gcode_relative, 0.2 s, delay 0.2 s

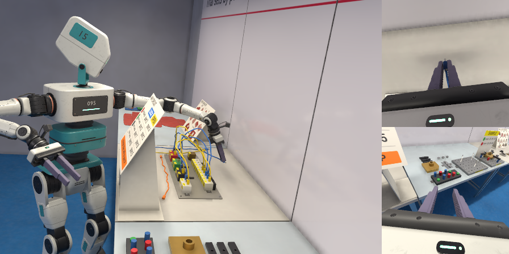R 576 -358 206, 85 23 -47, 26 -96 0, 44. L 581 616 86, 24 34 -91, 82 -57 0, 13. Base. Camera 1612 -978 752, -61 75 -25, 75 65 11

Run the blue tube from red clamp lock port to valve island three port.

T2 G91 G1 X-8.1 Y-18.3 Z5.3 A-5.1 B2.8 C5.7 S0.4
